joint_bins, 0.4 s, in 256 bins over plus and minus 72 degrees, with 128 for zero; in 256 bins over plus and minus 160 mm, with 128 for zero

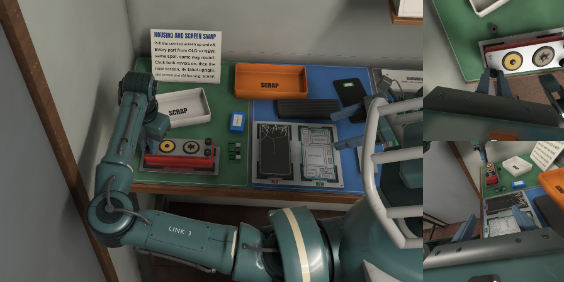R joints 128 47 -122 132 -68 12 -4, 365 4 148, 20 84 -51, 97 -24 0, 78. L joints 103 71 -94 90 94 -98 -17, 455 441 71, 0 0 -100, -59 -81 0, 16. Torso joints 288. Base. Camera -308 417 1010, 62 -11 -77, -17 -98 0

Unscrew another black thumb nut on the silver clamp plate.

128 129 129 128 129 129 128 182 130 128 127 128 129 128 214 15 125 128 128 128
